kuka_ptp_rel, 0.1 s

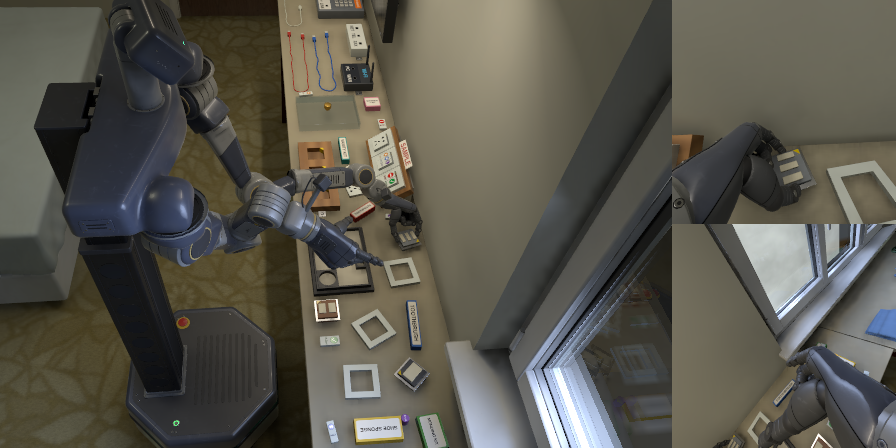R joints -57 44 50 138 -38 -102 52, 448 -171 379, 63 50 -59, 47 -86 -22, 70, tips 15 -11 123, 16 104 124, 6 44 74, -10 40 66, -21 39 60. L joints -29 36 56 55 8 -43 -8, 650 112 30, 15 -52 -84, -96 -27 0, 30, tips 15 -16 124, 15 -78 125, 6 -44 67, -9 -40 59, -21 -40 54. Torso joints 626. Base. Camera 257 -897 1327, 11 63 -77, 99 -11 6

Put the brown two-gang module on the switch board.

R: PTP_REL {A1 0.07, A2 -1.03, A3 1.08, A4 0.36, A5 2.33, A6 0.07, A7 -1.03}
R: GRIP(54.3)
R: SET_index({index_x 0.0, index_y -1.1, index_z 0.4})
L: PTP_REL {A1 -0.54, A2 -0.26, A3 0.00, A4 1.55, A5 -0.21, A6 -1.07, A7 0.67}
L: GRIP(15.1)
L: SET_index({index_x -0.1, index_y 1.0, index_z 0.2})
L: SET_middle({middle_x 0.0, middle_y 0.0, middle_z -1.9})
L: SET_ring({ring_x 0.1, ring_y -0.9, ring_z -0.6})
L: SET_little({little_x -0.3, little_y -0.8, little_z -1.1})
